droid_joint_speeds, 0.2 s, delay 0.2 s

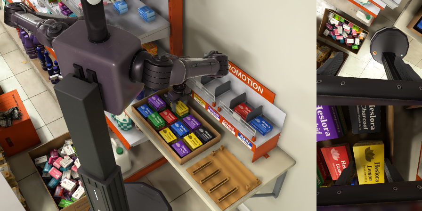R joints 68 25 -111 82 -56 -16 82, 425 -110 875, 0 0 -100, 90 -44 0, 60. L joints 104 86 -127 141 -74 -18 142, 260 291 1058, 0 0 -100, 0 -100 0, 110. Torso joints 924. Base. Camera -718 -750 2240, 58 39 -72, 52 -86 -5

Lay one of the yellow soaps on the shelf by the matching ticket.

[0.08, 0.07, 0.06, 0.15, -0.12, 0.00, 0.07, 0.53, 0.00, 0.00, 0.00, 0.00, 0.00, 0.00, 0.00, 0.00, 0.000, 0.000, 0.000, 0.00]
